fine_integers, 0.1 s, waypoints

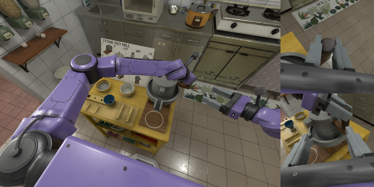R 474 -188 310, 51 80 -31, 84 -54 0, 70. L 590 -118 277, 56 -56 -61, -71 -70 -2, 25. Base. Head 18 56. Camera 114 22 727, 53 17 -83, 31 -95 0
47377,-18815,31034,-19012,-10424,-13809,6996,59016,-11849,27718,23536,-10009,11680,2452,0,0,0,3157,9763

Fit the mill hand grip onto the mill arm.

47689,-18751,30880,-19068,-10489,-13661,6996,59381,-11744,26343,25038,-7796,11982,26,15,0,8,2989,9743
